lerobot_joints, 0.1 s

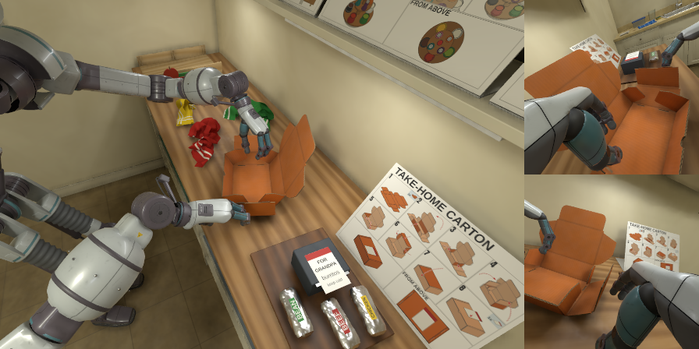R joints 55 54 -39 126 32 -62 64, 680 -170 944, 20 33 -92, 98 -3 20, 84, tips 21 6 153, 30 110 155, 6 110 154. L joints 74 39 -42 99 67 -70 5, 776 117 971, -5 -17 -98, -77 63 -7, 34, tips 21 -31 153, 30 -85 154, 6 -85 154. Torso joints 462. Base. Camera 748 -696 1659, 5 71 -70, 100 -6 2
{"right_j1.pos": 55.1, "right_j2.pos": 54.2, "right_j3.pos": -39.0, "right_j4.pos": 126.1, "right_j5.pos": 32.1, "right_j6.pos": -62.1, "right_j7.pos": 63.7, "right_grip.pos": 71, "right_thumb_x.pos": 21.2, "right_thumb_y.pos": 6.0, "right_thumb_z.pos": 153.2, "right_index_x.pos": 29.9, "right_index_y.pos": 110.1, "right_index_z.pos": 154.8, "right_middle_x.pos": 6.2, "right_middle_y.pos": 110.5, "right_middle_z.pos": 154.3, "left_j1.pos": 74.1, "left_j2.pos": 38.9, "left_j3.pos": -41.6, "left_j4.pos": 99.1, "left_j5.pos": 67.3, "left_j6.pos": -70.5, "left_j7.pos": 4.7, "left_grip.pos": 29, "left_thumb_x.pos": 21.3, "left_thumb_y.pos": -30.6, "left_thumb_z.pos": 153.4, "left_index_x.pos": 29.6, "left_index_y.pos": -85.3, "left_index_z.pos": 154.4, "left_middle_x.pos": 6.0, "left_middle_y.pos": -85.1, "left_middle_z.pos": 154.2, "t1.pos": 462.1, "forward.pos": 0.0, "left.pos": 0.0, "turn_left.pos": 0.0}

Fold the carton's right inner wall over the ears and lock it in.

{"right_j1.pos": 54.6, "right_j2.pos": 52.7, "right_j3.pos": -39.2, "right_j4.pos": 126.2, "right_j5.pos": 29.6, "right_j6.pos": -64.8, "right_j7.pos": 66.4, "right_grip.pos": 71, "right_thumb_x.pos": 21.0, "right_thumb_y.pos": 6.4, "right_thumb_z.pos": 153.1, "right_index_x.pos": 30.0, "right_index_y.pos": 109.5, "right_index_z.pos": 154.9, "right_middle_x.pos": 6.1, "right_middle_y.pos": 110.9, "right_middle_z.pos": 154.3, "left_j1.pos": 76.0, "left_j2.pos": 38.3, "left_j3.pos": -41.7, "left_j4.pos": 94.4, "left_j5.pos": 75.0, "left_j6.pos": -72.6, "left_j7.pos": -8.1, "left_grip.pos": 29, "left_thumb_x.pos": 21.3, "left_thumb_y.pos": -30.6, "left_thumb_z.pos": 153.6, "left_index_x.pos": 30.0, "left_index_y.pos": -85.2, "left_index_z.pos": 154.4, "left_middle_x.pos": 6.0, "left_middle_y.pos": -84.6, "left_middle_z.pos": 154.2, "t1.pos": 462.2, "forward.pos": 0.0, "left.pos": 0.1, "turn_left.pos": 0.0}
